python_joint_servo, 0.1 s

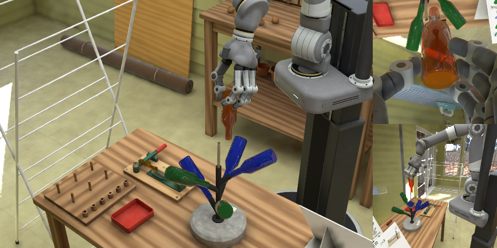R joints -23 -2 4 113 -14 55 -95, 513 240 543, 33 18 -93, -32 95 7, 40, tips 0 -28 175, 30 25 177, 0 35 179, -30 17 175. Torso joints 870. Base. Camera 1116 1429 1388, -30 -76 -58, -92 38 -3
arm.servo_j([-0.407, -0.029, 0.073, 1.968, -0.240, 0.953, -1.662])
arm.gripper.move(0.040)
arm.move_thumb(0.000, -0.028, 0.175)
arm.move_index(0.030, 0.025, 0.177)
arm.move_middle(0.000, 0.035, 0.179)
arm.move_ring(-0.030, 0.017, 0.175)
torso.move(0.870)
base.move(0.000, 0.000, 0.000)

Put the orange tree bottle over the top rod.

arm.servo_j([-0.390, -0.003, 0.056, 1.952, -0.213, 0.917, -1.696])
arm.gripper.move(0.025)
arm.move_thumb(0.000, -0.004, 0.166)
arm.move_index(0.030, 0.011, 0.172)
arm.move_middle(0.000, 0.006, 0.169)
arm.move_ring(-0.030, 0.014, 0.173)
